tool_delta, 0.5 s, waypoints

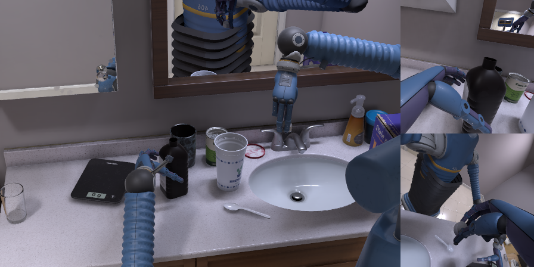R 261 912 1437, 0 100 1, -28 0 -96, 32, tips 15 18 145, 24 67 143, 5 64 142, -9 36 58. L -86 1135 1513, 57 57 59, 63 15 -76, 116, tips 15 24 140, 23 -109 142, 6 -110 142, -10 -109 137. Camera 1239, 1 55 83, 100 -2 0

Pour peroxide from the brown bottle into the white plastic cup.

R500500500500500500485t501521500i499488497m501491496r500500500 L500506526500500500489t500495502i500508500m500508500r500507500
